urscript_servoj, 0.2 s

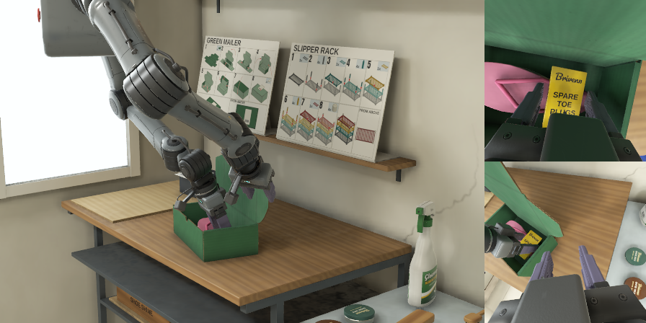R joints 22 59 -65 108 -19 -9 48, 413 -160 205, 39 62 -68, 82 -57 -4, 45. L joints 13 16 -73 83 11 -68 72, 354 27 52, 37 6 -93, 17 -99 0, 70. Torso joints 681. Base. Camera -10 -1869 695, 21 95 -23, 98 -22 0
servoj([0.3771, 1.0339, -1.1303, 1.8772, -0.3262, -0.1595, 0.8291]) # right
rq_move(132) # right
servoj([0.2302, 0.2855, -1.2746, 1.4470, 0.1965, -1.1829, 1.2649]) # left
rq_move(65) # left
set_torso([0.681])
set_base([0.000, 0.000, 0.0000])

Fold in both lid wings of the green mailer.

servoj([0.3764, 1.0322, -1.1309, 1.8746, -0.3253, -0.1583, 0.8279]) # right
servoj([0.2422, 0.3297, -1.2774, 1.5619, 0.1585, -1.2527, 1.2773]) # left
set_torso([0.682])
set_base([0.000, 0.000, 0.0002])
